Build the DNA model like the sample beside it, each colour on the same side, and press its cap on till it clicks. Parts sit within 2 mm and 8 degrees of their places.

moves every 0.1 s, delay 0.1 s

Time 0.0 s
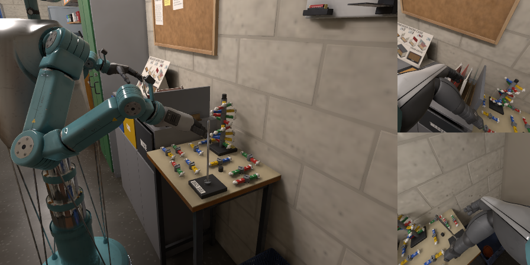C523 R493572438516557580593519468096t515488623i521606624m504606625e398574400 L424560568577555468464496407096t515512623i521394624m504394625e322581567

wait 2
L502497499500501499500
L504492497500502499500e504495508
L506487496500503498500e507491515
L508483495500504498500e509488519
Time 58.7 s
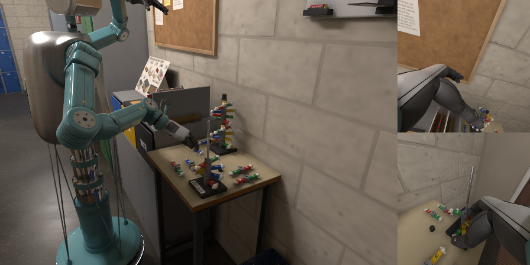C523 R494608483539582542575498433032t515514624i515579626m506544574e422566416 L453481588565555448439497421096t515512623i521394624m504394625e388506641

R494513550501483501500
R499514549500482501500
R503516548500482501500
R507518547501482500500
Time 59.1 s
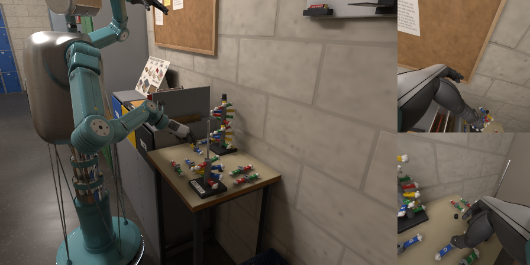C523 R491614504527582550589499454032t515514624i515579626m506544574e428575425 L453481588565555448439497421096t515512623i521394624m504394625e388506641

R510519547501482500500
R513521546501483501500e521513527
R514522544501484501500e522510528
R513523538500485500500
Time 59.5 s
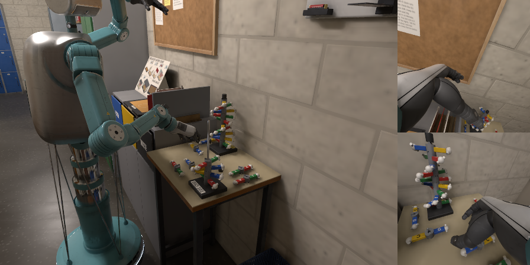C523 R495622524512582556598500478032t515514624i515579626m506544574e436582437 L453481588565555448439497421096t515512623i521394624m504394625e388506641

R511522532500488500500
R508519524500493500500
R506515516501497500500
R503509508
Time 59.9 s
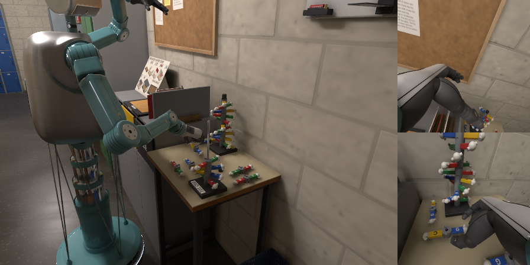C523 R499631537504582557600500493032t515514624i515579626m506544574e440585447 L453481588565555448439497421096t515512623i521394624m504394625e388506641

hold
hold
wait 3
R500500499
hold
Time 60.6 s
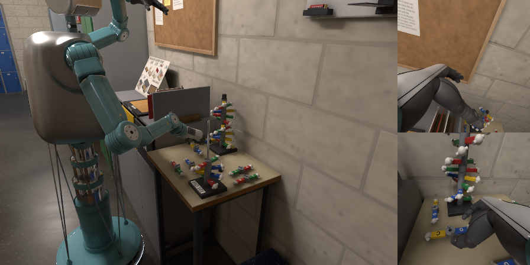C523 R499632538504582558600500493032t515514624i515579626m506544574e439585447 L453481588565555448439497421096t515512623i521394624m504394625e388506641

R500500499
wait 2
R501510507t500503500i500497500
R501520513499500501500t500505500i500495500
R501521516t500505500i500495500
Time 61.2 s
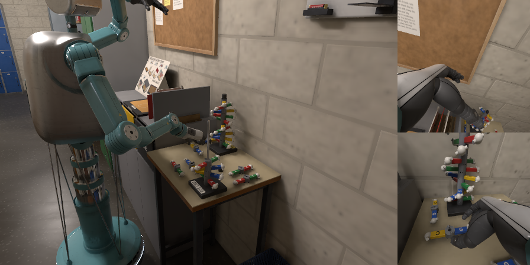C523 R499635540504582557600500493031t515515624i515578626m506544574e439587451 L453481588565555448439497421096t515512623i521394624m504394625e388506641

R501517513t500505500i500495500
R500513509t500504500i500494500
R500508506t500504500i500494500
R500504503t500504500i500494500
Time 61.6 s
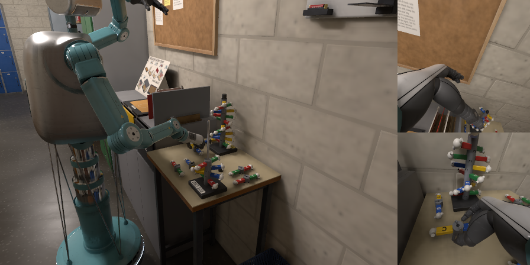C523 R499642545503582557600501494022t515521625i515571626m506544574e438590456 L453481588565555448439497421096t515512623i521394624m504394625e388506641

Rt500504500i500494500
Rt500505500i500494500
Rt500505500i500494500
Rt500501500i500498500
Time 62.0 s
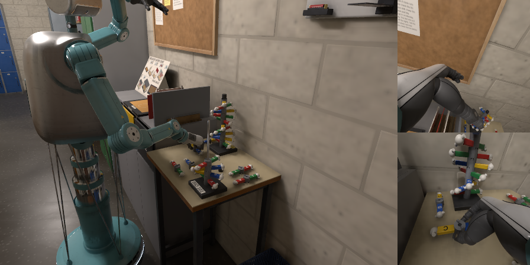C523 R499642545503582557600500493015t515525625i515565626m506544574e438590457 L453481588565555448439497421096t515512623i521394624m504394625e388506641

R500498500t500505499i501494498m500500499
R500488499t500507498i501493497m500500497
R501475497i501493498e508492489
R502461492500501500500t501509498i501492498m500500497e511487483
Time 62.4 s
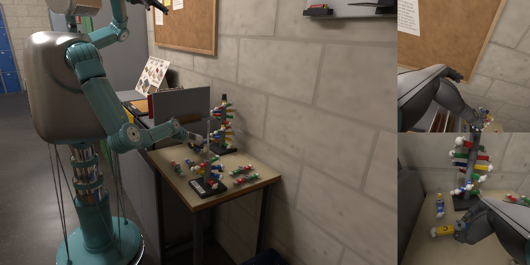C523 R499639545503582557600501493014t515525625i515564625m507544572e439589455 L453481588565555448439497421096t515512623i521394624m504394625e388506641

R502450487500502500500m500500497e511485480
R502446483500505500500m500500497e509485480
R501447479500508500500e508485482
R502449475500509500500m500500497e508485482
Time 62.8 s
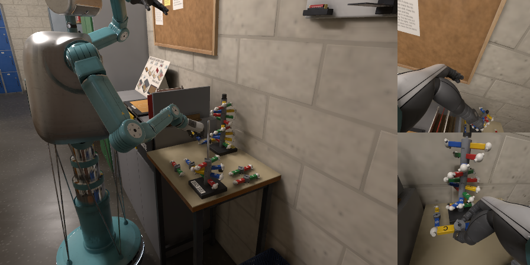C523 R500618539507582557599500488013t515525624i515564625m507544569e443582446 L453481588565555448439497421096t515512623i521394624m504394625e388506641

R503450472500509500500e508484482
R504452469500510500500e508482481
R505454467500510500500m500501498e507479480
R506457464500510500500e506476478
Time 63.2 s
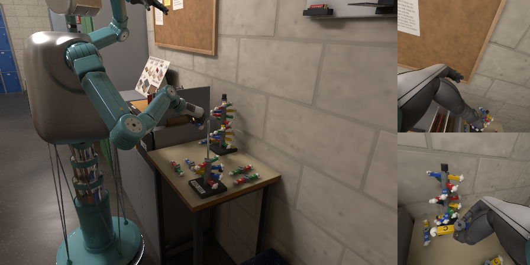C523 R502597526515582555597500474013t515525624i515564625m507544566e447575438 L453481588565555448439497421096t515512623i521394624m504394625e388506641

R507459461500510500500
R509463458500509500500
R510465456500509500500
R509469453500510501500
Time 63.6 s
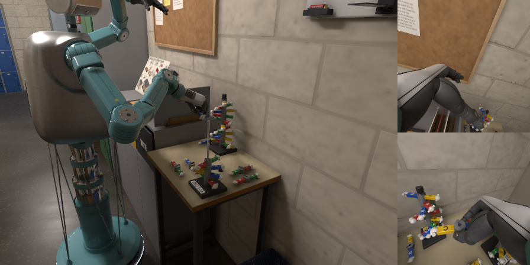C523 R506580509523582553592500461014t515525624i515564625m507545565e447562427 L453481588565555448439497421096t515512623i521394624m504394625e388506641

R508472451500510500500
R507476450500509500500
R506480448500509500500
R506486445499510500500
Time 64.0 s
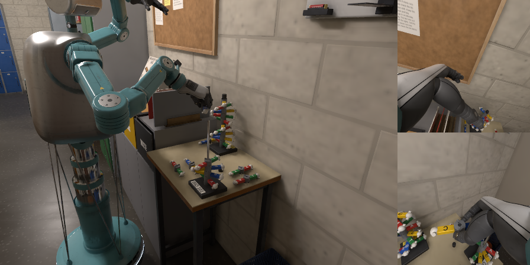C523 R509569488529582550586501449014t515525624i515564625m507545565e438555416 L453481588565555448439497421096t515512623i521394624m504394625e388506641

R505492444499510499500
R503498448500509499500
R502502454500507500500
R502505464499505500500
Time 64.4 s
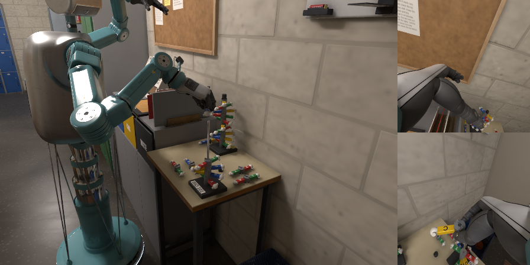C523 R511566466535582546579500438014t515525624i515564625m507545565e426564416 L453481588565555448439497421096t515512623i521394624m504394625e388506641

R502505474
R502503486
hold
hold
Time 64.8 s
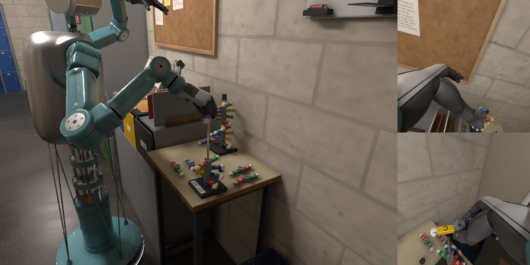C523 R512567456537582544577500436014t515525624i515564625m507545565e422566416 L453481588565555448439497421096t515512623i521394624m504394625e388506641

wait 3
R500500501
hold
R500500501
hold
hold
R499501509500499500500
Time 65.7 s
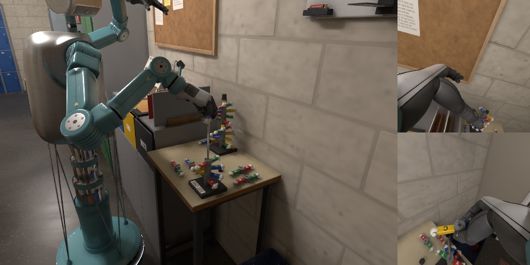C523 R512567457537582544577500436014t515525624i515564625m507545565e423566416 L453481588565555448439497421096t515512623i521394624m504394625e388506641

R499502518501498500500
R499502518
R500503512e504496498
R500505506
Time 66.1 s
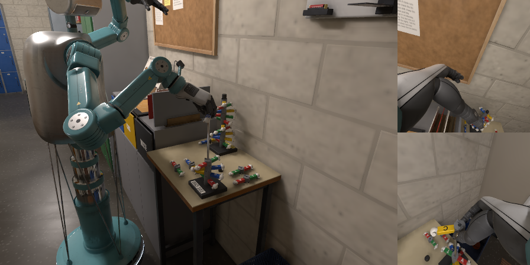C523 R511568463536582545578500437014t515525624i515564625m507545565e425565416 L453481588565555448439497421096t515512623i521394624m504394625e388506641

R500506502
R500506500
R500507500
R500508500
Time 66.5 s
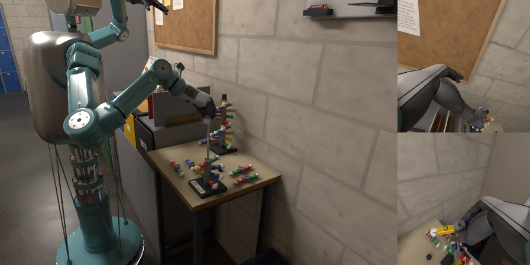C523 R511571464536582545578500437014t515525624i515564625m507545565e424566416 L453481588565555448439497421096t515512623i521394624m504394625e388506641

R500511500
R500523500
R500536500
R500548500e479516507
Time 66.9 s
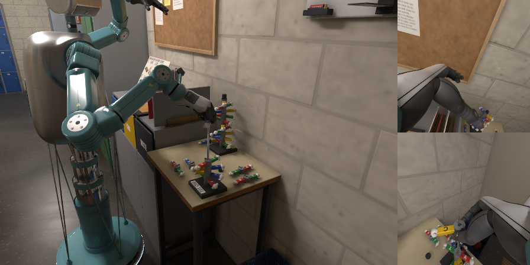C523 R511578464536582545578500437014t515525624i515564625m507545565e420570418 L453481588565555448439497421096t515512623i521394624m504394625e388506641

R500554500e479516508
R500558500e480517511
R500555500e483517513
R499539501
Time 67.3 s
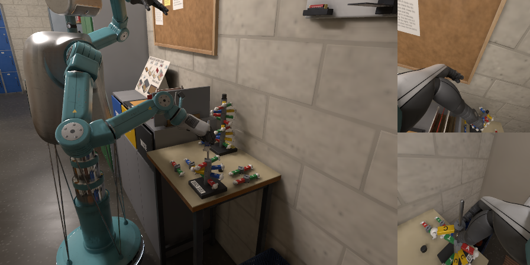C523 R512602464536582545578501437014t515525624i515564625m507545565e411577422 L453481588565555448439497421096t515512623i521394624m504394625e388506641

R500521501
R500511500
R500508500
hold
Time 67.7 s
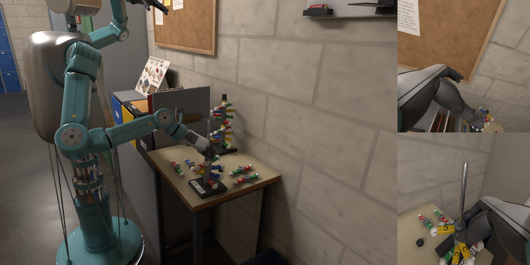C523 R511611464536582545578500437014t515526624i515564625m507545565e409579424 L453481588565555448439497421096t515512623i521394624m504394625e388506641

hold
Rt501506499i501494499
R500500501t500502500i500498500
Rt500499500i500501500
Rt500498500
Rt500498500i500501500
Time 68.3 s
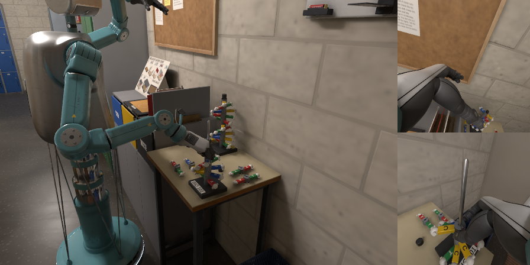C523 R511611464536582545578500437016t515524624i515566626m507545565e409579424 L453481588565555448439497421096t515512623i521394624m504394625e388506641

R500498500t500497500i500502500
R499489498t500495500i500507500m500500501
R498478497t500490500i500514499m500498504
R499464498i500512500m500500506e508487489
